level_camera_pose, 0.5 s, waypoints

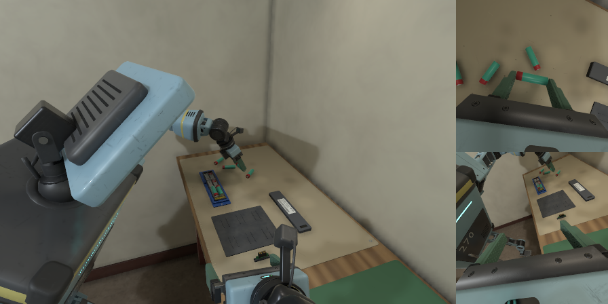R 19 376 303, -26 49 83, 96 10 24, 110. L 39 547 979, 40 89 21, 45 0 -89, 64. Base. Camera 623, -1 44 90, 100 2 0
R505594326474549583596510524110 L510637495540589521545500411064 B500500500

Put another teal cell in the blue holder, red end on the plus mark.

L479639497532594510532499405055
